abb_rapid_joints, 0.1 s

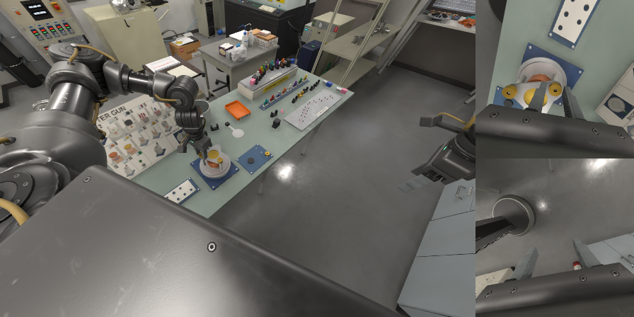R joints 126 41 -124 115 -71 21 99, 479 -309 1182, 0 0 -100, 88 -48 0, 69. L joints 92 52 -110 121 -73 -8 146, 419 341 997, 0 0 -100, 19 98 0, 32. Torso joints 871. Base. Camera 115 30 1556, 51 23 -82, 41 -91 0
T_ROB_R: MoveAbsJ [126.2,40.6,-123.6,114.9,-71.0,20.7,98.7], vmax, fine, tool0;
T_ROB_R: g_MoveTo 68.9;
T_ROB_L: MoveAbsJ [91.5,52.5,-109.9,120.7,-73.3,-8.4,145.9], vmax, fine, tool0;
T_ROB_L: g_MoveTo 31.6;
Set_torso [871.2];
Set_base [0.0,0.0,0.0];

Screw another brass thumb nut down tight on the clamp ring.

T_ROB_L: MoveAbsJ [91.3,52.6,-109.6,120.7,-73.4,-8.4,149.1], vmax, fine, tool0;
T_ROB_L: g_MoveTo 14.3;
